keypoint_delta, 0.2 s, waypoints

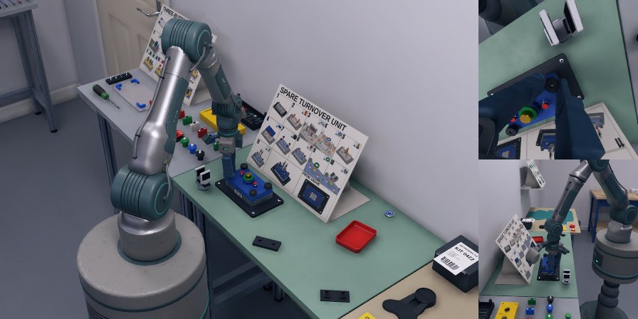R -60 1291 1748, 1 100 0, 14 0 99, 23. Base. Camera 2218, -1 58 81, 100 2 0

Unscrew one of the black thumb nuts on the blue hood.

R494500499510500521483501474 B500500500
